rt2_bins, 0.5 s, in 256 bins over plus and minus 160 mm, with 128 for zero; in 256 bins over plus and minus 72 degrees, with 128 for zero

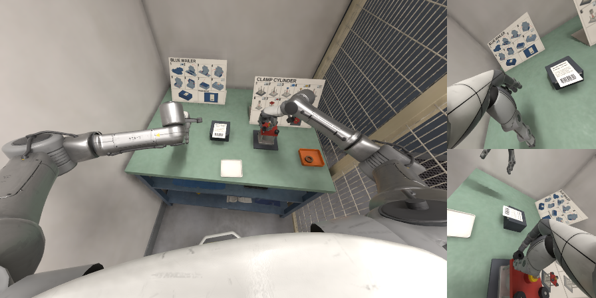R 644 -318 169, -1 0 -100, 67 75 0, 10, tips 16 32 134, 16 68 135, 7 49 68, -12 46 60. L 643 81 208, 0 0 -100, -100 0 0, 104, tips 9 10 133, 25 -112 135, 6 -113 135, -11 -113 131. Base. Camera 129 -13 755, 57 -9 -82, -16 -99 0

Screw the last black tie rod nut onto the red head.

0 134 123 124 128 128 129 255 128 128 128 128 128 128 128 128 128 128 128 128 128 128 128 128 128 128 0 128 128 128 128 128 128 128 128 128 128 128 128 128 128 128
